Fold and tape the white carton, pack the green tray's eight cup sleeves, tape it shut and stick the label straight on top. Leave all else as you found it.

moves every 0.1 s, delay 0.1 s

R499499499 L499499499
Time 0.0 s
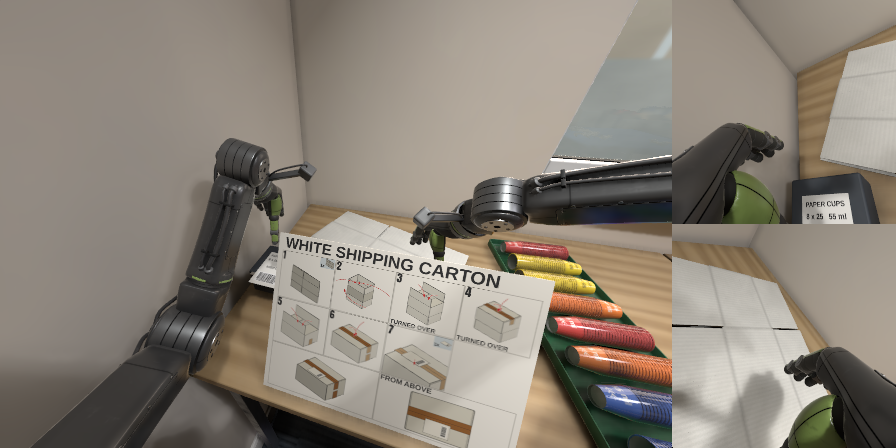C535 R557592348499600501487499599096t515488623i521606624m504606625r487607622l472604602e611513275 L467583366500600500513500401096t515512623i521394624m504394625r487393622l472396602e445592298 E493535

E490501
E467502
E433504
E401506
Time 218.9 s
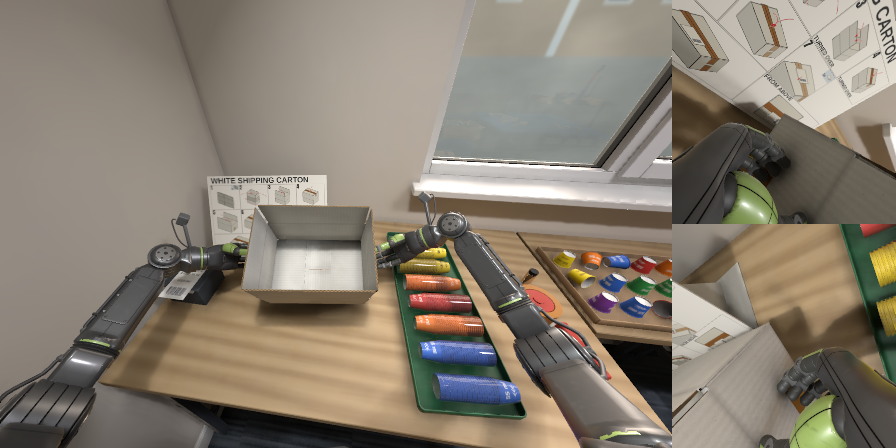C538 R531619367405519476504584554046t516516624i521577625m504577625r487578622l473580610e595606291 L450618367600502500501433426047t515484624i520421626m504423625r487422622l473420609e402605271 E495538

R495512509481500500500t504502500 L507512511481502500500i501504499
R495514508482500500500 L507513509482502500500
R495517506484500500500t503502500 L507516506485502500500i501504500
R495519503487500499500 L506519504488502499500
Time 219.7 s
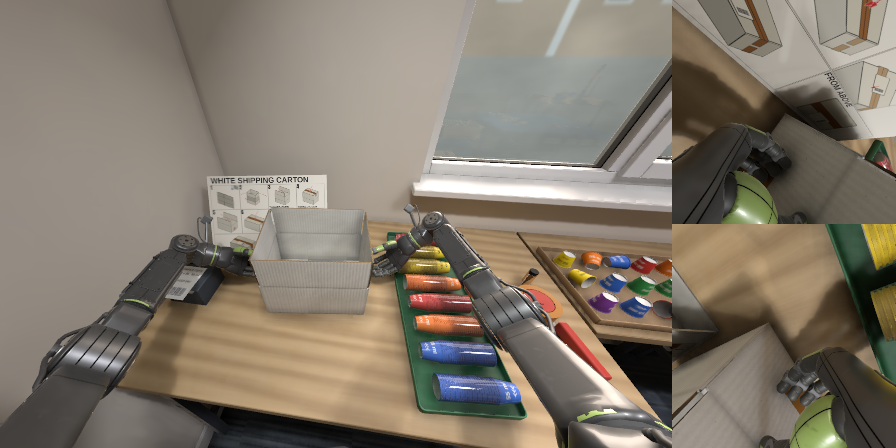C538 R531633372405508471503598519046t516515624i521577625m504577625r487578622l473580610e581597304 L450633373600502499501410456046t515484624i522423625m504423625r487422622l473420609e412598286 E495538

R495506498 L507504498
R495503497 L507502498
R496502497t501507500i500503501
Rt501508500 Lt500499500
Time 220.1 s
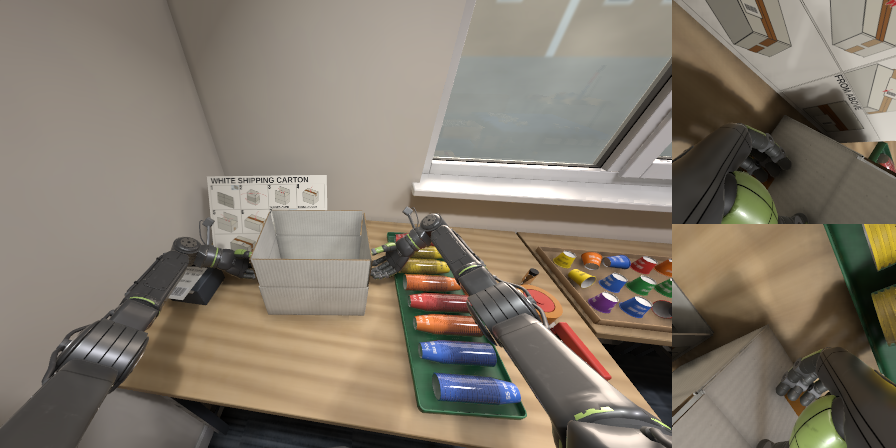C538 R531634372405508471503598518048t517512625i521573625m504577625r487578622l473580610e579597305 L450634373600501499501410457047t515485624i521424625m504423625r487422622l473420609e414598287 E495538

Rt500509500i500505501 Lt500498500
Rt500510500i500506501 Li500501500
Rt500511500i500507501 L507498498
R500499497t500511499i500508501 L503497498t501497500i500500501
R504496497t499512499 L499494499
R507488498i501506500 L496485499500501500500t500499500i500501500
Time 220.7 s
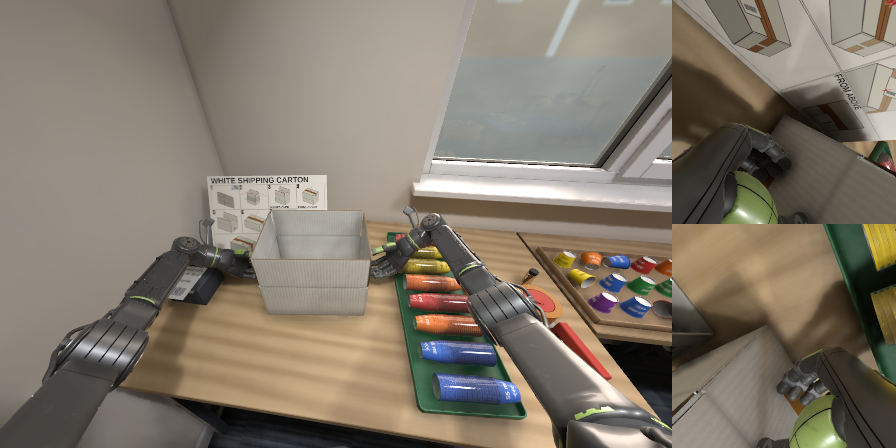C538 R531634372405508471503598517047t517515625i521578626m504577625r487578622l473580610e579596305 L450634373600501498500410457046t515483624i521423626m504423625r487422622l473420609e414598287 E495538

R510477499t499501499i500499499 L493476499i500500499
R510468498t499495500i500497499 L491468498t500501500
R512465498501499499500t499489500i500501499m500505500r500504500l500504500 L491464498501501501500i500498500
R522470500507496493500t500485500i500508500m500510500r500509500l500507500 L492464500506506507500t500501500i500499500
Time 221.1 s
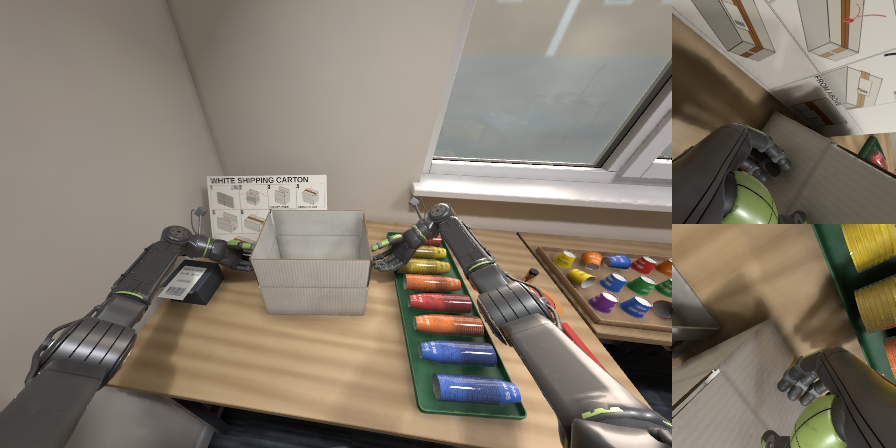C538 R535624372405509471504598517043t515520624i521579625m504577625r487579622l473580610e583595304 L447623373600502497500410457045t515483624i521424625m504423625r487422622l473420609e410595286 E495538

R534477502514493487500 L495465502512511513500
R541482503516491484500t500493500 L499464502515514516500
R543485502516490484500l500503499 L502462502515514516500
R543487501516490484500r500501500 L505462502514514516500
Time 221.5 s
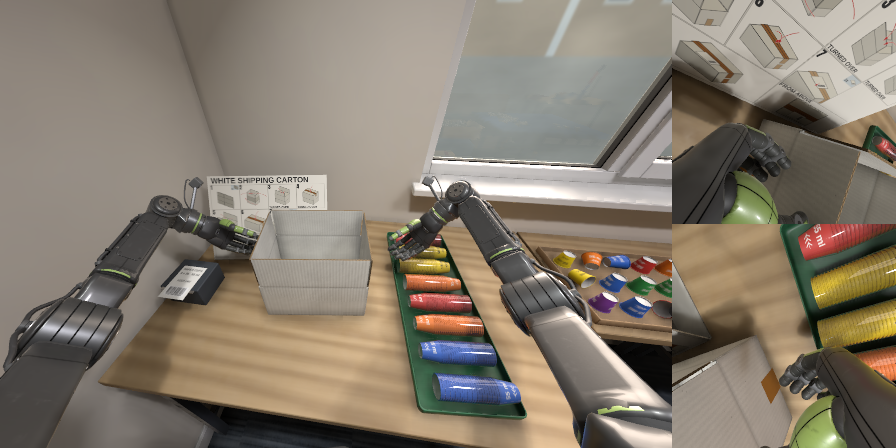C538 R553615373414537464522589541066t515506624i521587625m504587625r487587622l473588609e593587304 L445606373595526481509422439046t515483624i521423625m504423625r487422622l473420609e408584290 E495538

R544489500516490484500 L508463501514515516500
R544491500515490484500 L512463501514515516500e507472512
R545493500514490484500 L515465501513514516500e508472511
R546495501514490484500 L520468500513515515500
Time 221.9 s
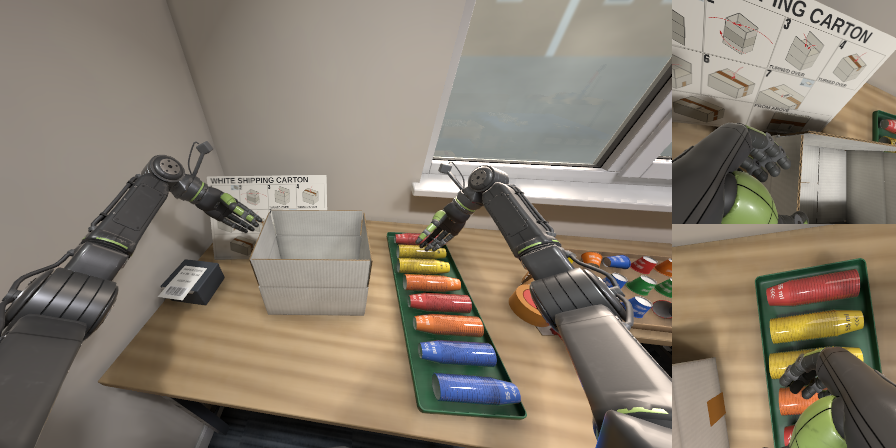C538 R570612374430562464533572561066t515506624i521587625m504587625r487588622l473590609e600583301 L448593374581550471511437423046t515483624i521423625m504423625r487422622l473420609e409575294 E495538

R547497501514490485500 L524471500513515516500
R546498502514490485500e519492488 L527474500513515516500
R546500502513490485500 L530477500513515515500
R546500503513490486500 L533481500512515515500
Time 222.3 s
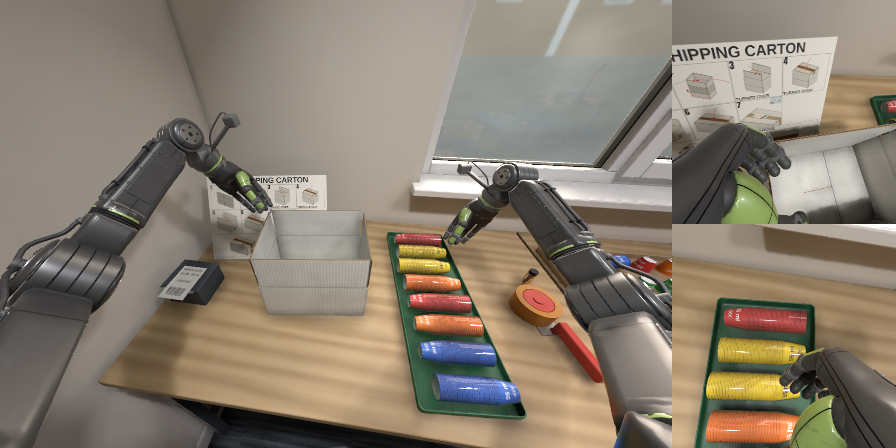C538 R595613375456585471536546581066t515506624i521587625m504587625r487588622l473590609e611578295 L460581375555576467504458410046t515484624i521423625m504423625r487422622l473420609e416563299 E495538

R545502504513489486500 L535484499512515515500
R543504505512489486500 L536488499511514514500
R541505505512490487500 L535491499511514513500
R538505504511491488500 L533493499510513511500
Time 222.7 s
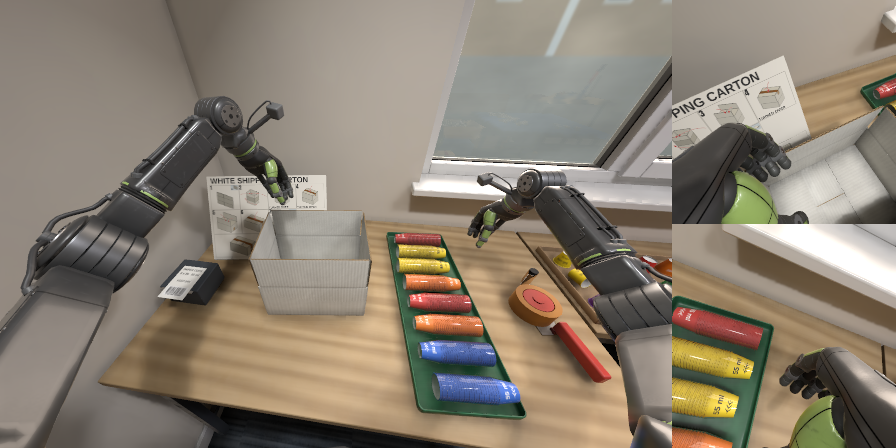C538 R613615378476595481530526592066t515506624i521587625m504587625r487588622l473590609e615578290 L473577375532590471493471404046t515484624i521423625m504423625r487422622l473420609e423559303 E495538

R534505504510491489500 L531495499509512510500
R529506504509492491500 L528496499508510509500e520488505
R525505504508493492500 L524496499507509508500e519490504
R521505503507494493500 L520496499506508507500e518493503
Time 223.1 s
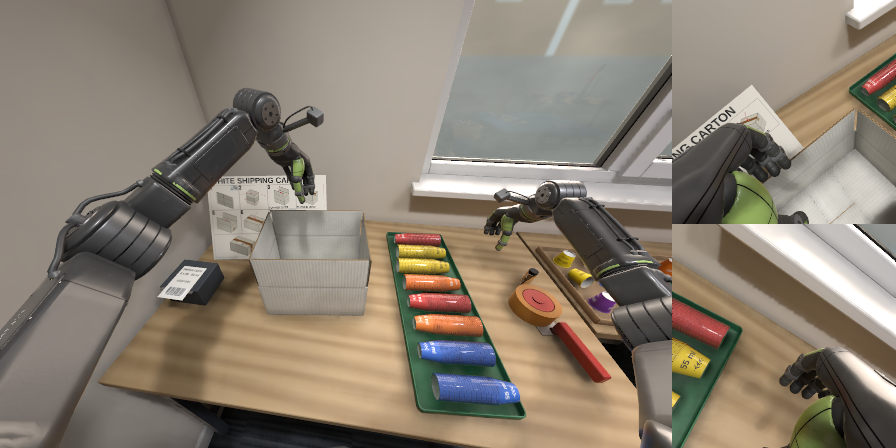C538 R630618381494600494519507598066t515506624i521587625m504587625r487588622l473590609e619579285 L487575376511597480478483404046t515484624i521423625m504423625r487422622l473420609e433553305 E495538

R517504502505495494500 L517498498504506505500
R509502500503497496500 L509498498502503503500
L501498499501501501500
hold
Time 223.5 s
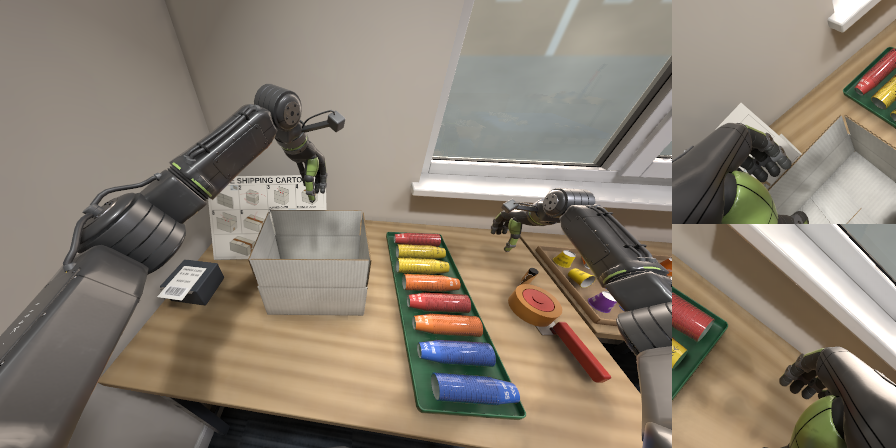C538 R635620382501600499514501599066t515506624i521587625m504587625r487588622l473590609e619580284 L491575376504598483474485405046t515484624i521423625m504423625r487422622l473420609e437552306 E495538

hold
hold
L500499498
R499498498
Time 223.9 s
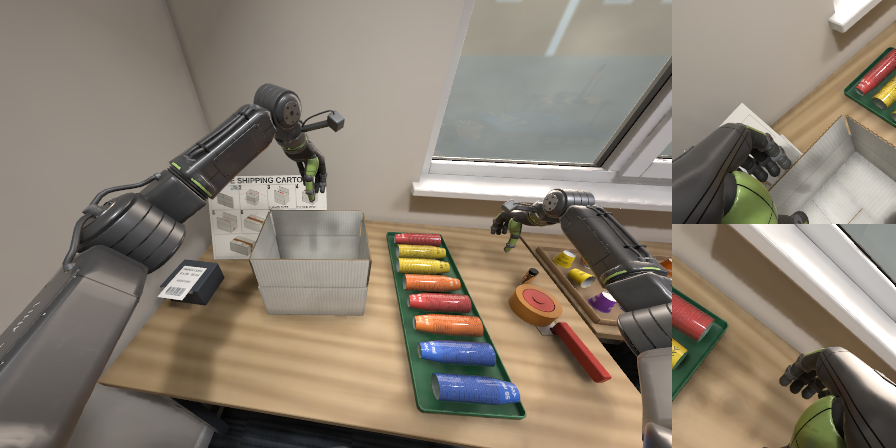C538 R635620382501600499514501599066t515506624i521587625m504587625r487588622l473590609e619580284 L492575376505598483474485405046t515484624i521423625m504423625r487422622l473420609e437552306 E495538

R498497498 L500499497
hold
hold
hold
B500501501
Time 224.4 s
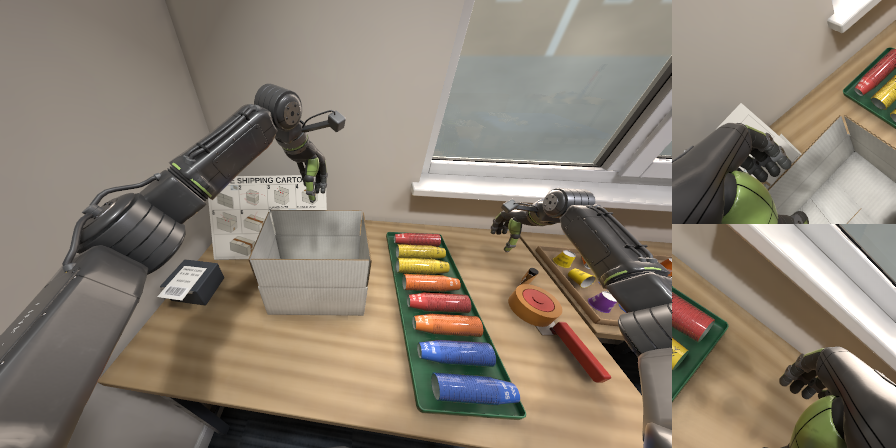C538 R635620382501600499514501599066t515506624i521587625m504587625r487588622l473590609e620580284 L492575376505598483474485405046t515484624i521423625m504423625r487422622l473420609e437552306 E495538

B504508504
B510521511
B516535518
B519545523
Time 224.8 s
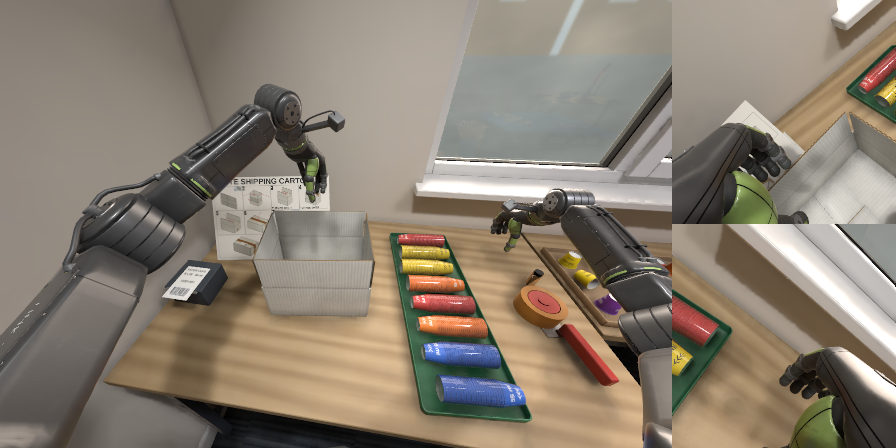C538 R633620383500600499515501599066t515506624i521587625m504587625r487588622l472590609e613580287 L490574376504599483474485405046t515484624i521423625m504423625r487422622l473420609e430552307 E495538

B521549525
B521547524
B518539520
B511526513
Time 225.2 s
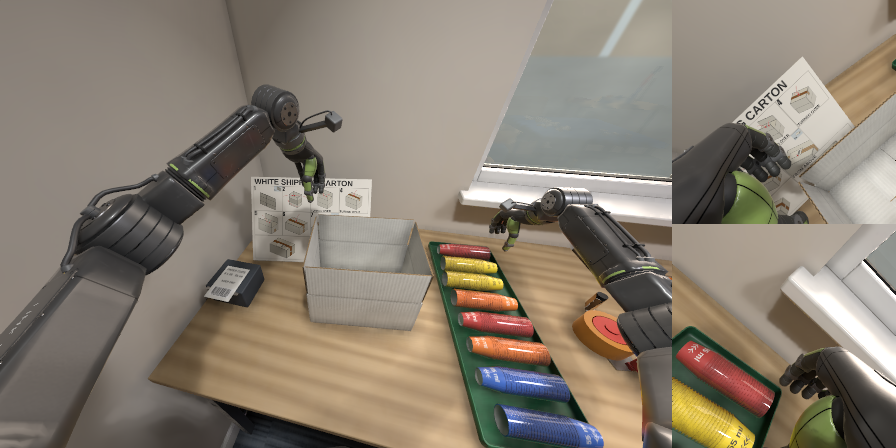C538 R635619382501600499514501599066t515506624i521587625m504587625r487588622l473590609e621580284 L491575376506598483474485405046t515484624i521423625m504423625r487422622l473420609e438552305 E495538

B505512506
hold
hold
hold
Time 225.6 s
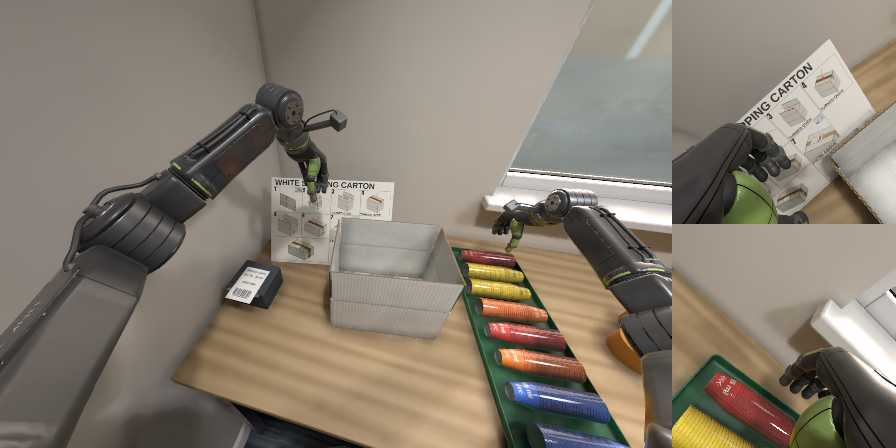C538 R636619381501600499515501599066t515506624i521587625m504587625r487588622l473590609e621580283 L493574375505598483474485405046t515484624i521423625m504423625r487422622l473420609e438552306 E495538

hold
hold
hold
hold
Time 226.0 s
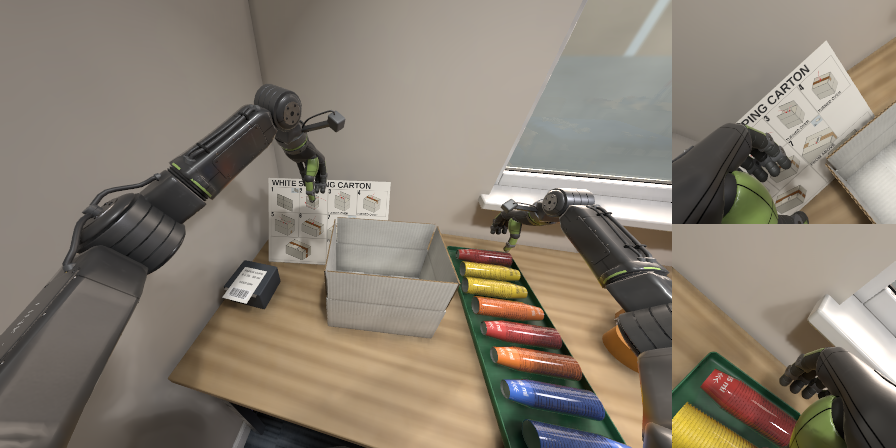C538 R635620382501600499514501599066t515506624i521587625m504587625r487588622l473590609e620580284 L491575376505598483474485405046t515484624i521423625m504423625r487422622l473420609e437552306 E495538

hold
hold
hold
Re500496502
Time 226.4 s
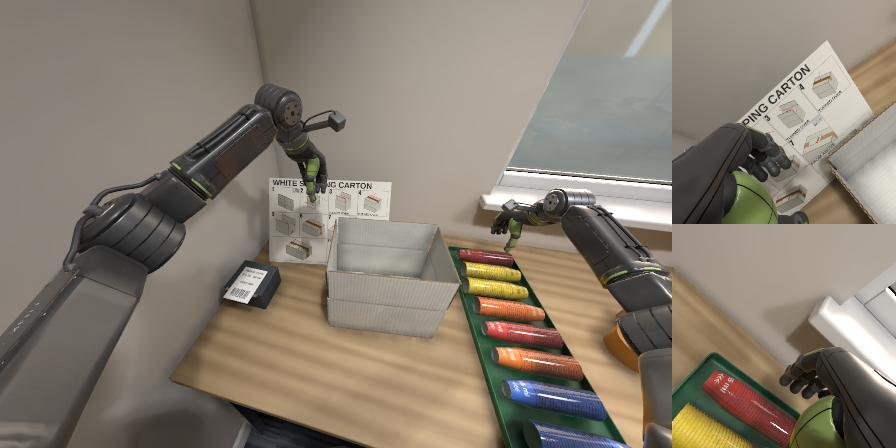C538 R635620382500600499514501599066t515506624i521587625m504587625r487588622l473590609e619580284 L492575376505598483474485405046t515484624i521423625m504423625r487422622l473420609e437552306 E495538

R497498499e503490501
Re504487500
Re503487501
Re502488501
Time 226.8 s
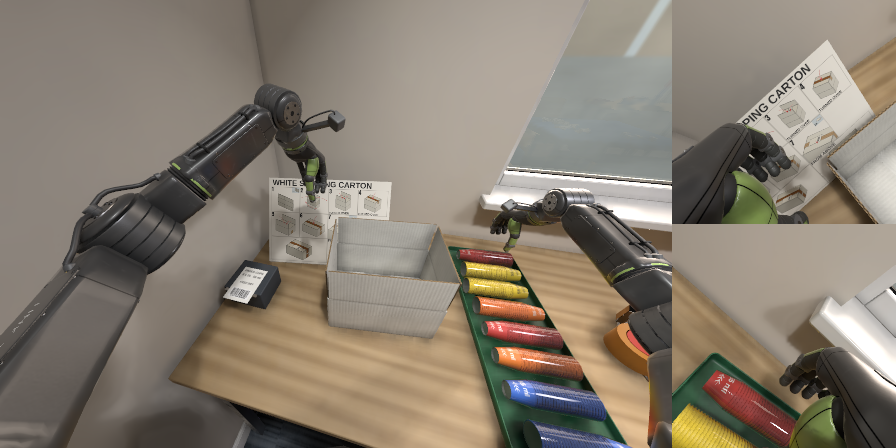C538 R635620382501600499515501599066t515506624i521587625m504587625r487588622l473590609e622574283 L492575376505598483474485405046t515484624i521423625m504423625r487422622l473420609e437552306 E495538

Re502487502
Re501489502
Re501488502
Re500489503
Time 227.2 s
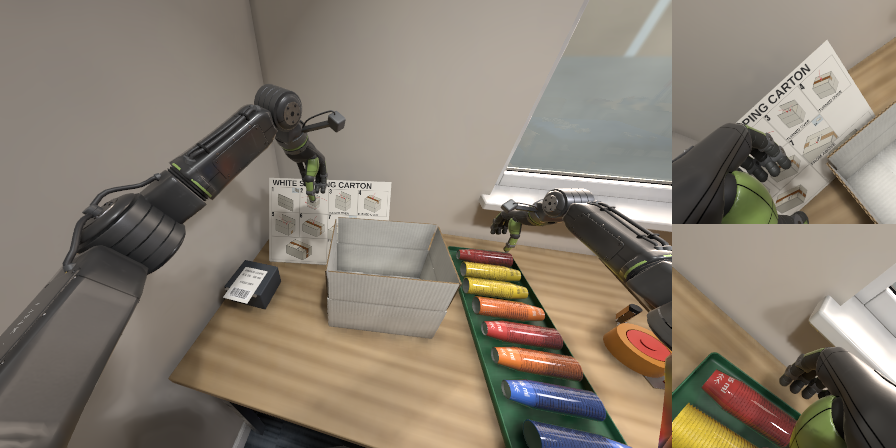C538 R635620382500600499515501599066t515506624i521587625m504587625r487588622l473590609e623569283 L492575376505598483474485405046t515484624i521423625m504423625r487422622l473420609e437552306 E495538

Re499491503
Re499490504
Re499488504
Re499488504
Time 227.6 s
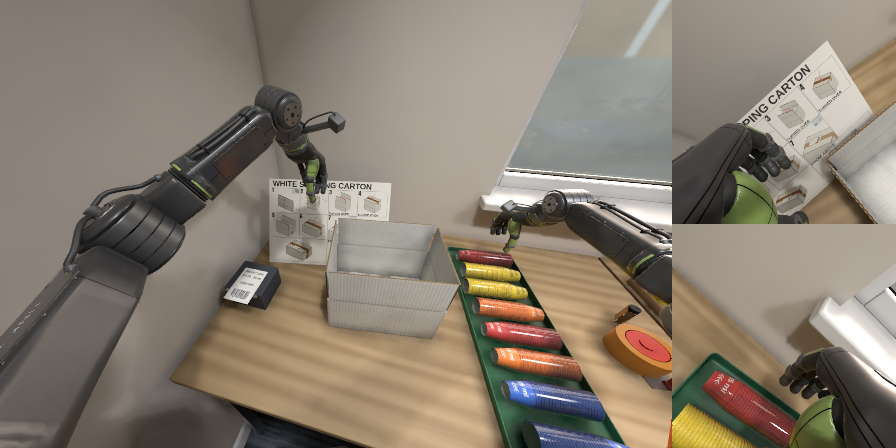C538 R635620382500600499515501599066t515506624i521587625m504587625r487588622l473590609e623564283 L492575376505598483474485405046t515484624i521423625m504423625r487422622l473420609e437552306 E495538

Re498489504
hold
hold
hold
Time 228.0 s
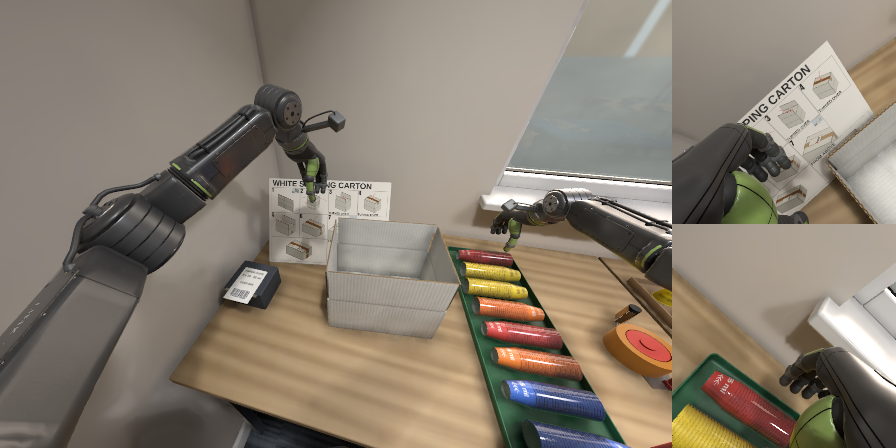C538 R635620382500600500515500599066t515506624i521587625m504587625r487588622l473590609e623561284 L492575376505598483474485405046t515484624i521423625m504423625r487422622l473420609e437552306 E495538

hold
hold
R511516506513502498500t500498500i500502500m500502500r500502500l500502500
R521535514524504497500
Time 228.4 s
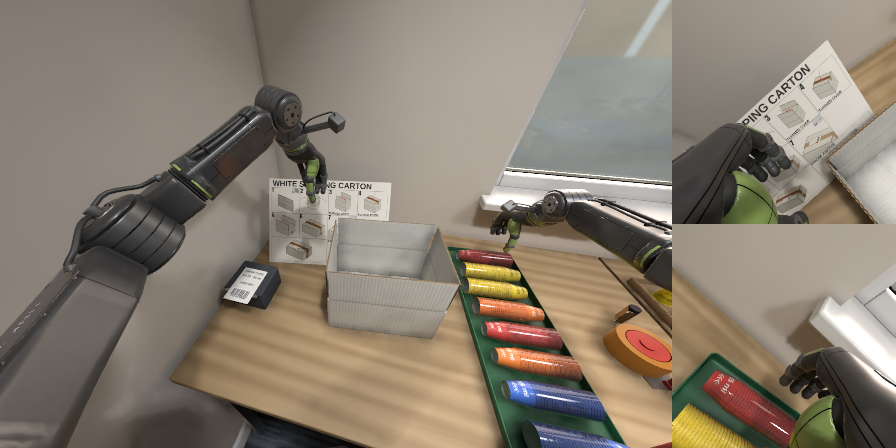C538 R637623384502600507516493598067t515506624i521588625m504588625r487588622l472591608e624563282 L492575376505598483474485405046t515484624i521423625m504423625r487422622l473420609e437552306 E495538

R517542514517503498500m500502500
R508540513
R501535511
R499530507
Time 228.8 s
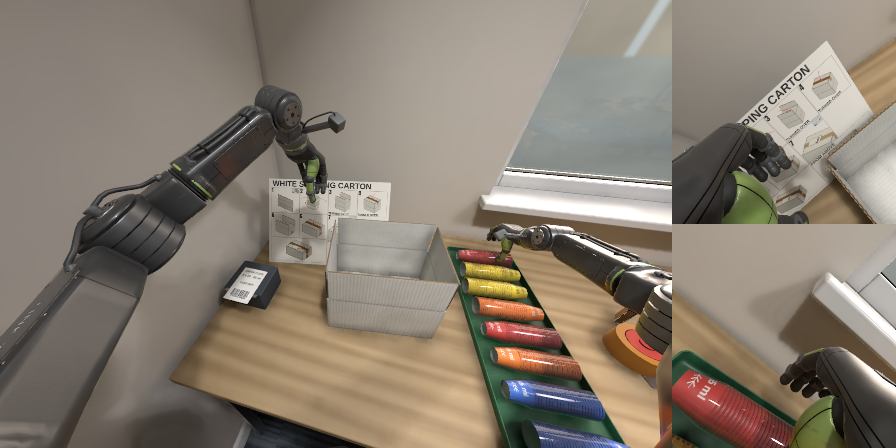C538 R642639390504598521518478596070t515504624i521589625m504589625r487590622l472592608e620572286 L492575376505598483474485405046t515484624i521423625m504423625r487422622l473420609e436552306 E495538

R499523502
R500517498501500500500
R500510497
R498505497t500506500i500495500m500495500r500495500l500494501
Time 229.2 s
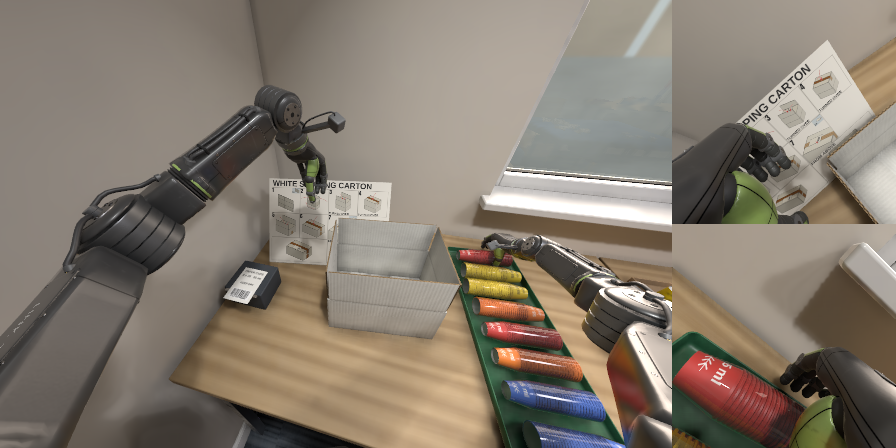C538 R643649392504598522518478596070t515504624i521589625m504589625r487590622l472592608e612583291 L492575376505598483474485405046t515484624i521423625m504423625r487422622l473420609e437552306 E495538

R497501498l500493501
R498499498t500506500i500499500m500500501l500494500
Rt500505500i500501500m500501500r500495500l500496500
Rt500505500m500501500r500495500l500495500
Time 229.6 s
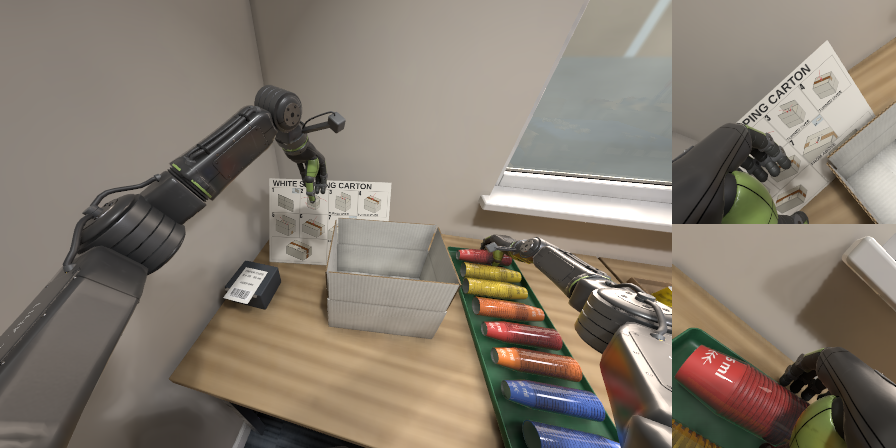C538 R643650392504597522518477596063t515510624i521587625m504588626r487585622l473584609e611583292 L492575376505598483474485405046t515484624i521423625m504423625r487422622l473420609e437552306 E495538

Rt500504500r500495500l500495500
Rt500504500r500500499l500495500
Rt500504500l500495500
Rl500495500
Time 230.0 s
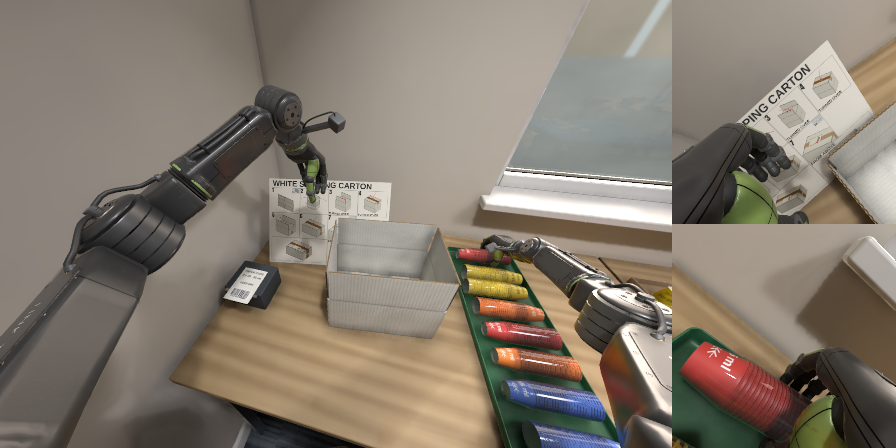C538 R643650392504597522518477596059t515515624i521588625m504589625r487584621l472578609e611584292 L492575376505598483474485405046t515484624i521423625m504423625r487422622l473420609e437552306 E495538

Rt500499500i500498500l500507500
Rt500503500i500496500m500498500r500499501
Rt500505500i500495501
Rm500497500l500501500
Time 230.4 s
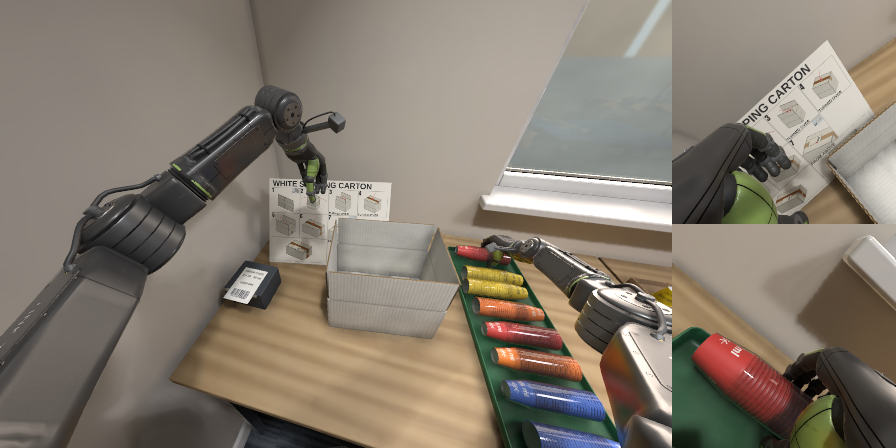C538 R643650392504597522518477596055t515518624i521587625m504588625r487583622l472584609e611584292 L492575376505598483474485405046t515484624i521423625m504423625r487422622l473420609e437552306 E495538

Rt500505499i500495500m500497500r500499500
Rm500497500
Ri500495500
hold
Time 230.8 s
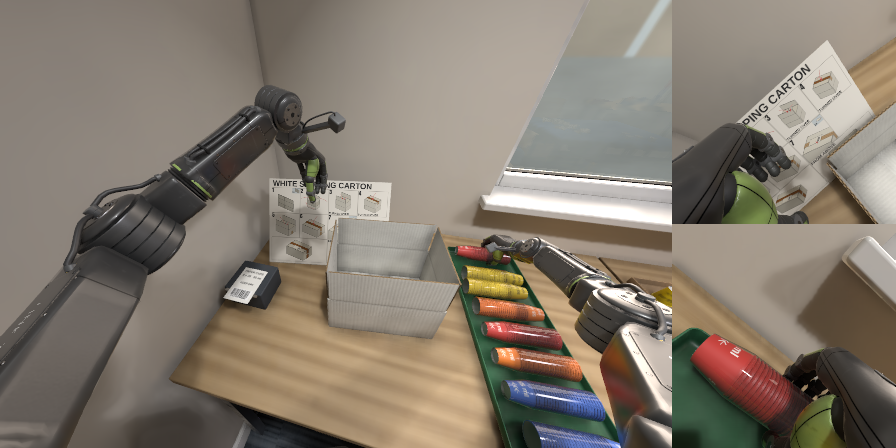C538 R643650392504597522518477596051t515521624i521586625m504587625r487583622l472584609e611583292 L492575376505598483474485405046t515484624i521423625m504423625r487422622l473420609e437552306 E495538

hold
R498497496r500498500
R498495494
Rt500503500i500495500m500497500r500499500
R498497497t500505500i500495500m500497500r500499500
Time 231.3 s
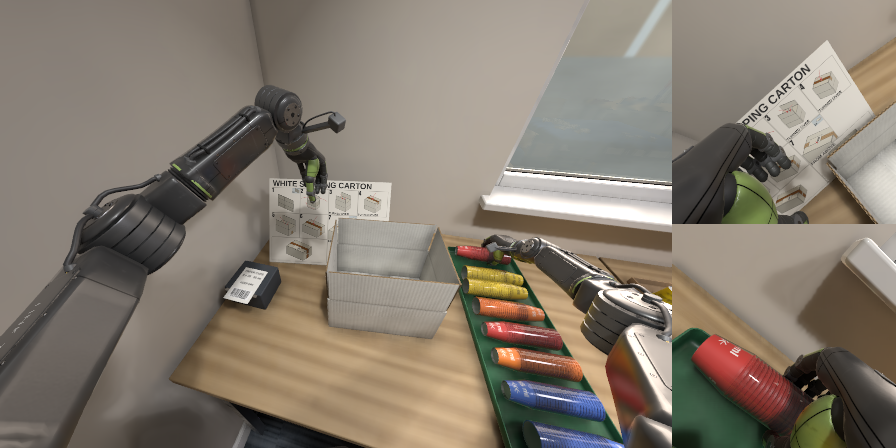C538 R643649391504597522518478596049t515521624i521584626m504587626r487582622l472584609e614582290 L492575376505598483474485405046t515484624i521423625m504423625r487422622l473420609e437552306 E495538

Rt500506499m500496499
Rt501508498i500494499m500495499r500498500
Rt501508498
hold
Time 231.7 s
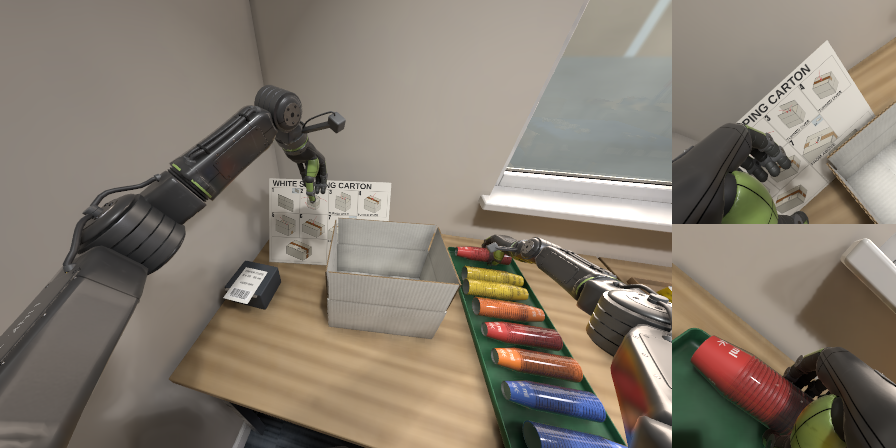C538 R642649391504597522518478596046t515523623i521583625m504585625r487582622l472584609e613582290 L492575376505598483474485405046t515484624i521423625m504423625r487422622l473420609e437552306 E495538

R498497497t500508499i500494500m500496500r500498500
hold
Ri500493500
hold
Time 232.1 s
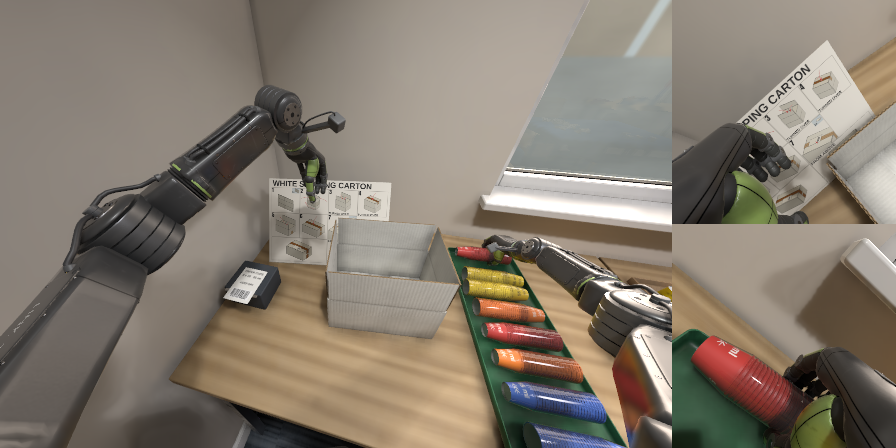C538 R642649391504597522518478596044t515524624i521583625m504584625r487581622l472584609e614582290 L492575376505598483474485405046t515484624i521423625m504423625r487422622l473420609e437552306 E495538

hold
R497497498
Rt501509499m500497500r500498499e500496502
hold
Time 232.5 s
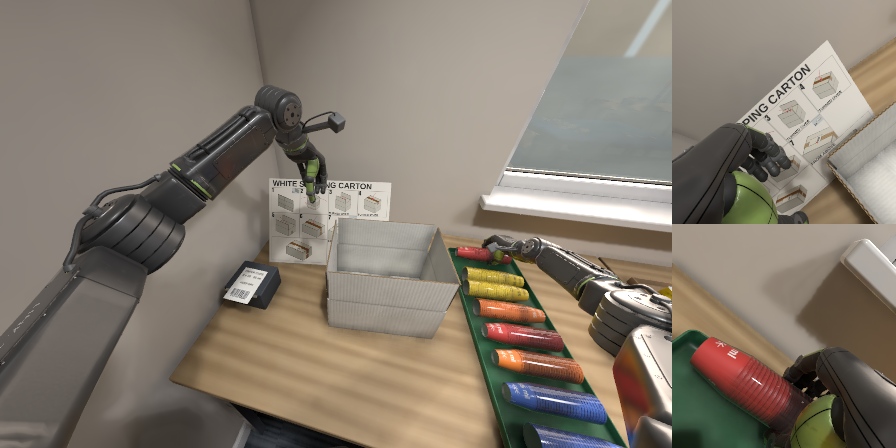C538 R642649391504597522518478596044t515524624i521582625m504583625r487581622l472584609e614581290 L492575376505598483474485405046t515484624i521423625m504423625r487422622l473420609e437552306 E495538

hold
Rt502509498i499493499
hold
R498495497
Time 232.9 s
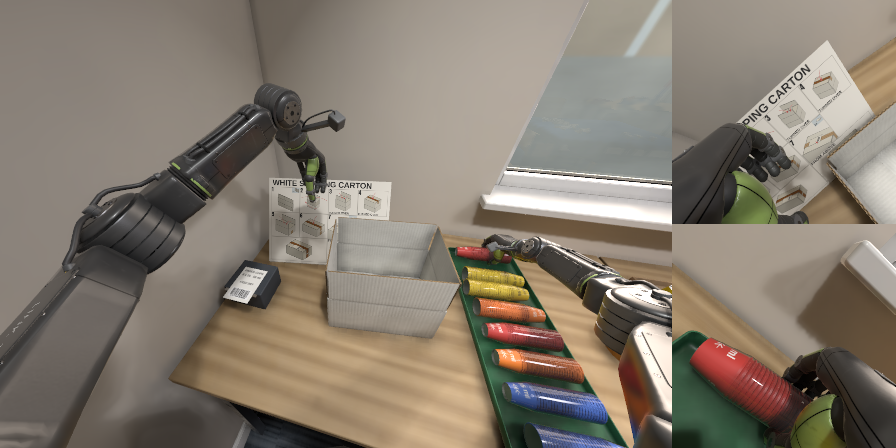C538 R642648391504597522518478596043t515524624i521581625m504582626r487581621l472584609e614580290 L492575376505598483474485405046t515484624i521423625m504423625r487422622l473420609e437552306 E495538

R498491496
R498482495m500496499
R497472492
R496461487
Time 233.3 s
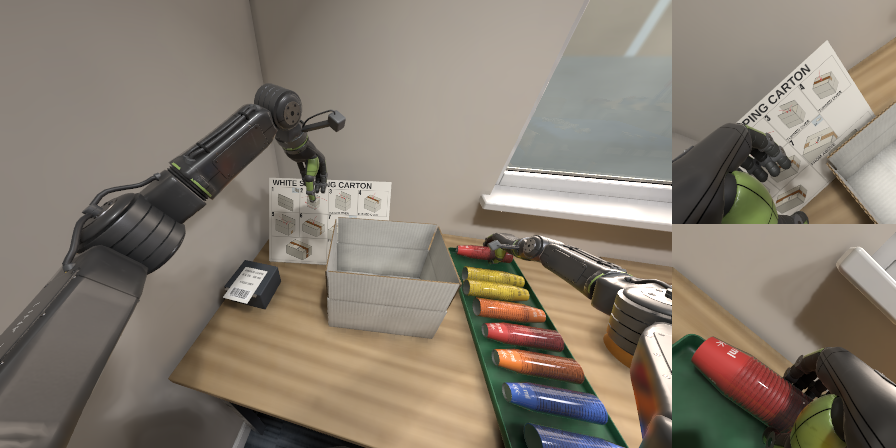C538 R642644390504597522518478596042t516524624i521581625m504580625r487580621l472584609e619574286 L492575376505598483474485405046t515484624i521423625m504423625r487422622l473420609e437552306 E495538

R495452481500500499500
R488448478497497498500
R478451481492490495500t500510498i500493500
R471455485488484493500
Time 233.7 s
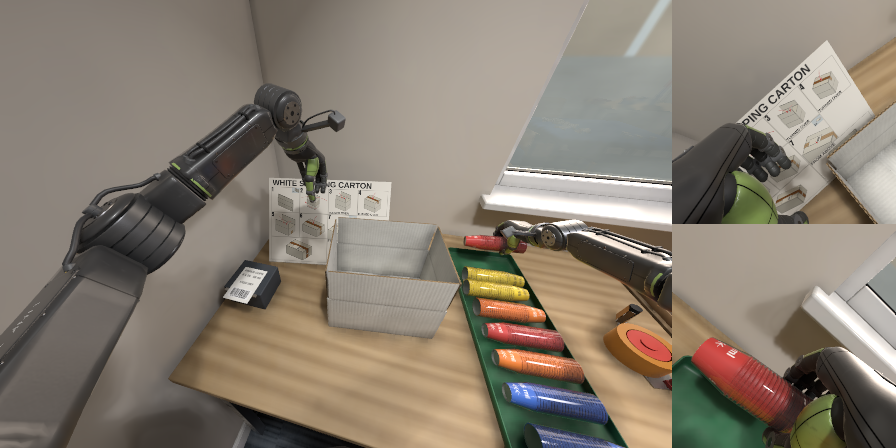C538 R638624382506598519514480597041t516524624i521581625m504580625r487580621l472584609e628561276 L492575376505598483474485405046t515484624i521423625m504423625r487422622l473420609e437552306 E495538

R468456487487481493500
R467458488487481494500
R466460488487480494500e493483512
R463462489487479494500e490482515
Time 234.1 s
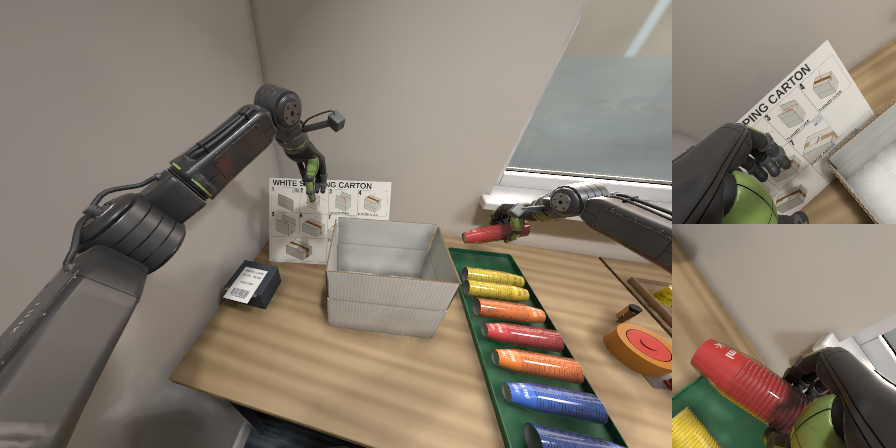C538 R627609377512599505490496599041t515524624i521581625m504580625r487580621l472584609e628557275 L492575376505598483474485405046t515484624i521423625m504423625r487422622l473420609e437552306 E495538

R461465489488479495500e488485519
R458469489488479495500e486486519
R457472489488478495500e484485519
R456476489489478496500
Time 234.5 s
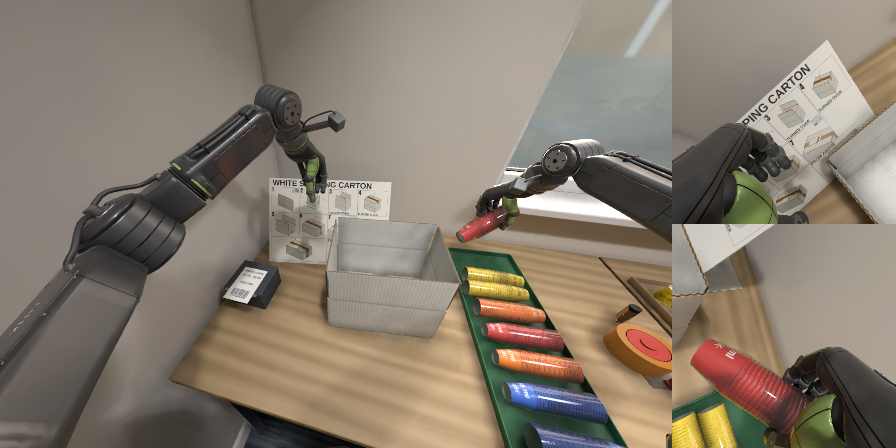C538 R609592371523597491456518588041t515524624i521581625m504580625r487580621l472584609e623548283 L492575376505598483474485405046t515484624i521423625m504423625r487422622l473420609e437552306 E495538

R455481488489478496500
R454485487490478496500
R454489487491478496500
R455493487491478496500
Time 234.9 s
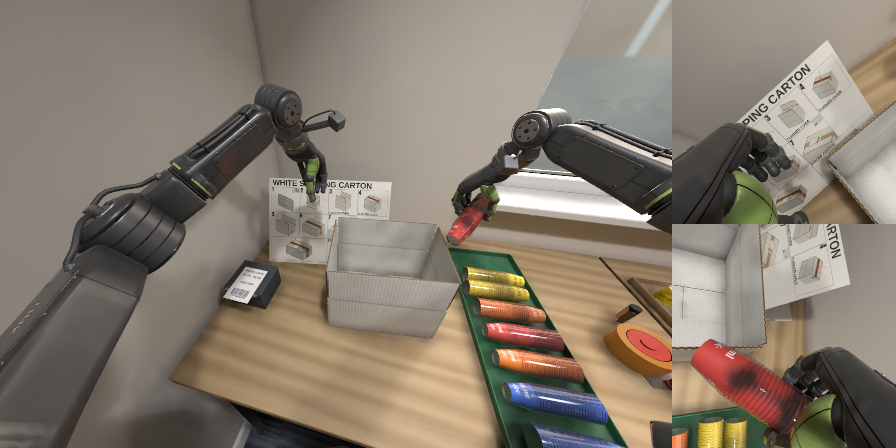C538 R590585366533593486432534565041t515524624i521581625m504580625r487580621l472584609e615544291 L492575376505598483474485405046t515484624i521423625m504423625r487422622l473420609e437552306 E495538

R456497486492479497500e479492519
R459500486493480497500
R463501486494481497500
R467503487495483497500
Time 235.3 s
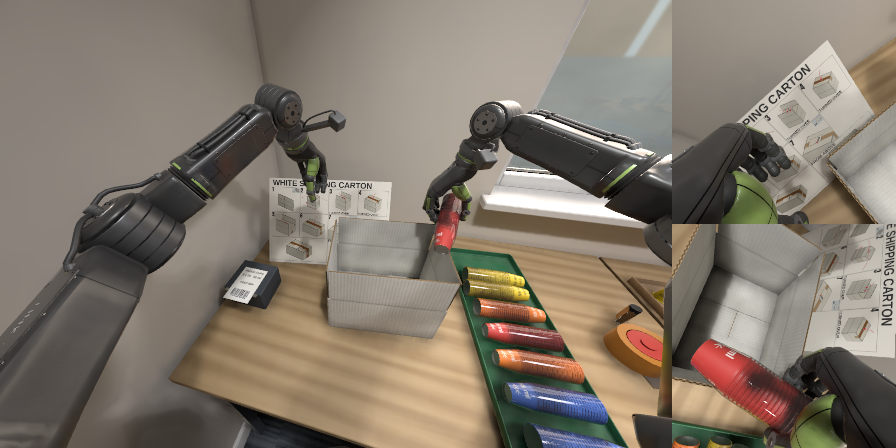C538 R574584361542590487419544539041t515524624i521581625m504580625r487580621l472584609e609541296 L492575376505598483474485405046t515484624i521423625m504423625r487422622l473420609e437552306 E495538

R472505488496485497500
R476505489497487498500
R480504490497489498500
R486503493498493499500
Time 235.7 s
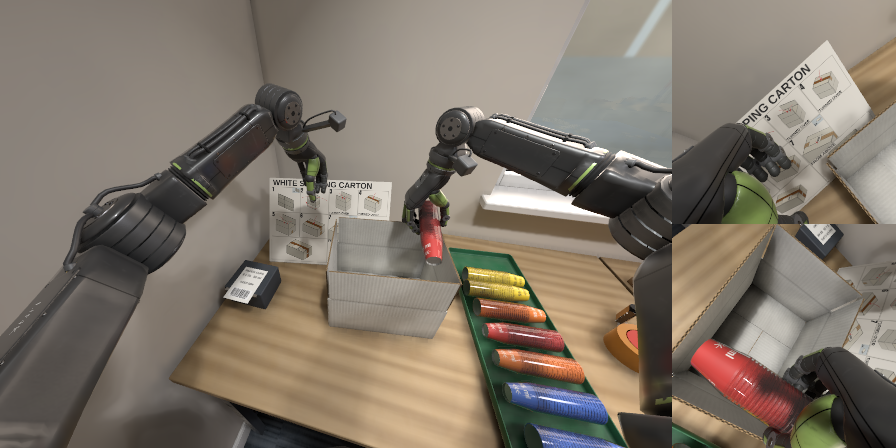C538 R561587356549587493414550514041t515524624i521581625m504580625r487580621l472584609e603542301 L492575376505598483474485405046t515484624i521423625m504423625r487422622l473420609e438552306 E495538

hold
hold
R500498498500500500500
hold
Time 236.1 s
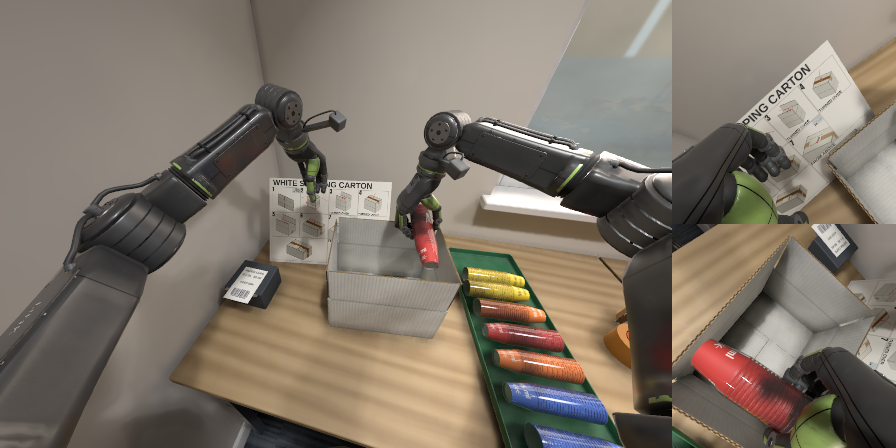C538 R559588355550587494414550510041t515524624i521581625m504580625r487580621l472584609e602542302 L492575376505598483474485405046t515484624i521423625m504423625r487422622l473420609e438552306 E495538

R499506499e499499500
R500518499500502500500
R501531499500503500500
R501543498
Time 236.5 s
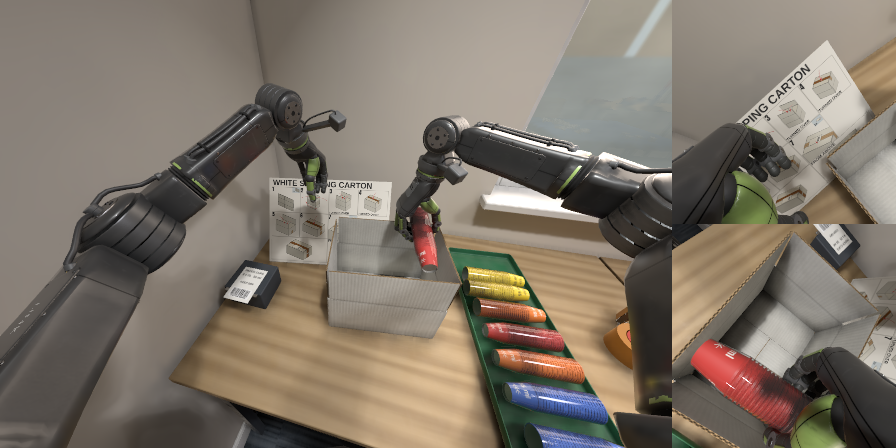C538 R559593355550586493414550511041t515524624i521581625m504580625r487580621l472584609e603544302 L492575376505598483474485405046t515484624i521423625m504423625r487422622l473420609e438552306 E495538

R501551498
R500555498e500522503
R499557499
R498557498
